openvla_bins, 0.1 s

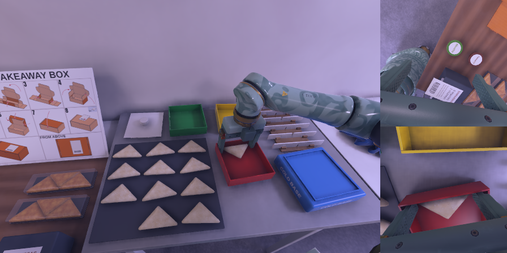R 152 65 557, 0 71 71, 98 -14 14, 97. L -463 270 178, 1 70 71, -35 -66 66, 110. Base. Head -21 46. Camera 471, 0 -70 -71

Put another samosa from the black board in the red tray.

128 126 125 128 128 128 237 128 128 128 128 128 128 255 128 128 128 128 128
